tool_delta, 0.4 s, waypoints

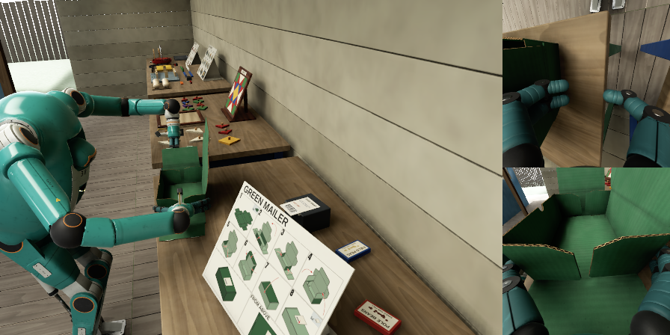R -276 688 1167, -14 31 94, 99 1 14, 126, tips 0 -97 130, 12 95 133, -12 96 132. L -358 647 1505, 5 90 -42, -15 43 89, 45, tips 0 31 129, 12 -30 130, -12 -30 131. Base. Camera 1500, -1 42 91, 100 3 0

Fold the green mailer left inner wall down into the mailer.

R500500500500500500500t500501501i500501499m500500500 L490429505504500500499t500500500i500500500m500499500 B500500500
